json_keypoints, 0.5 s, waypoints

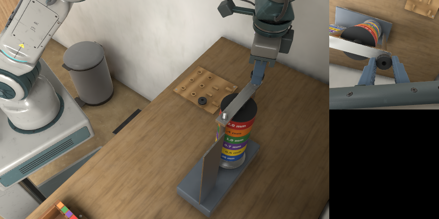R 485 -427 327, 0 0 -100, 83 56 0, 29. Base. Camera 58 -698 822, 33 51 -79, 80 -60 -5
{"arm": {"points": [484.9, -426.8, 447.0, 464.5, -441.0, 327.1, 504.8, -413.7, 326.9]}, "base": [0.0, 0.0, 0.000]}

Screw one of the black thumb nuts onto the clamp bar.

{"arm": {"points": [485.0, -427.0, 437.0, 466.0, -431.5, 317.1, 503.3, -423.3, 317.0]}, "base": [-0.2, 0.0, 0.000]}
